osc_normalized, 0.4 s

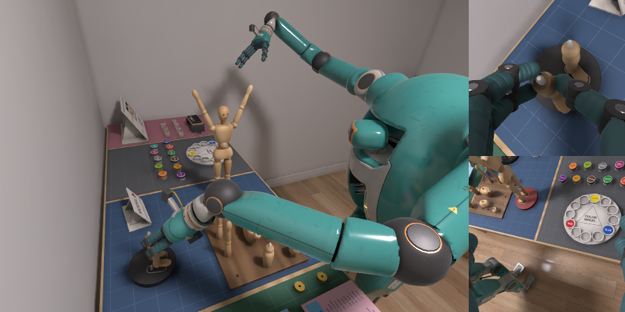R 442 -500 419, 43 61 -67, 61 -74 -28, 126, tips 0 -75 146, 12 74 147, -12 74 147. L 723 217 120, 65 -21 -73, -53 -82 -23, 13, tips 0 15 146, 12 -14 147, -12 -16 147. Base. Camera 580 623 584, -6 -87 -49, -100 5 4

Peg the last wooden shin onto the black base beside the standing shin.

[0.000, 0.000, 0.000, 0.000, 0.000, 0.000, -1.00, 0.000, 0.000, 0.000, 0.000, 0.000, 0.000, 0.000, 0.000, 0.000, 0.047, -0.014, -0.012, -0.004, 0.019, 0.034, 1.00, 0.000, 0.000, 0.000, 0.000, 0.000, 0.000, 0.000, 0.000, 0.000, 0.000, 0.000, 0.000]
